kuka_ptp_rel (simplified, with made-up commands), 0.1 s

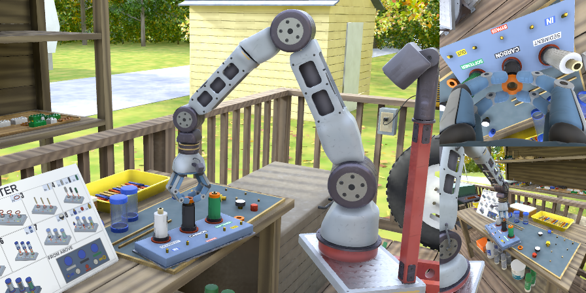R joints 27 19 118 1 43 -45, 725 -209 133, 1 1 -100, 95 30 1, 12, tips 19 -14 130, 18 13 131, -18 13 131, -18 -14 131. Torso joints 319. Base. Camera 914 1265 670, -18 -95 -24, -98 18 1

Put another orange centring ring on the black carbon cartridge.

PTP_REL {A1 0.01, A2 0.25, A3 0.14, A4 0.01, A5 -0.39, A6 -0.02}
GRIP(0.0)
